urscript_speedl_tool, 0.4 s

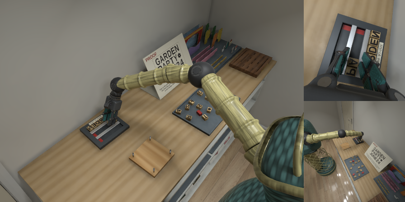R -245 1086 928, -29 91 -30, -71 1 70, 38. Base. Camera 1149, 0 71 71, 100 -1 0

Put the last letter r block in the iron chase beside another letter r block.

speedl(in_tool([-0.088, -0.079, -0.093, -0.11, -0.26, 0.94]), a=5)
rq_move(168)
set_base([0.000, 0.000, 0.000])
